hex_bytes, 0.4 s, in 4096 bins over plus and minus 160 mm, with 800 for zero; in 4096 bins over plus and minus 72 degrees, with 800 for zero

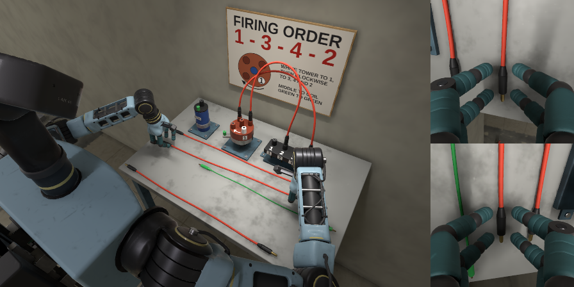R 223 763 481, 11 98 16, 49 -19 85, 20, tips 18 -18 131, 19 18 131, -19 18 131, -19 -18 131. L -249 761 759, 13 98 13, -50 18 -85, 21, tips 18 19 131, 19 -19 131, -19 -19 131, -19 18 131. Base. Camera 799, -5 72 69, 100 7 0

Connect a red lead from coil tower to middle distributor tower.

8117FC8E98EB83E7FCD228008008008008008008008008008008008007FA8058F67257EF802CEF800800800800800800800800800800800800800800800
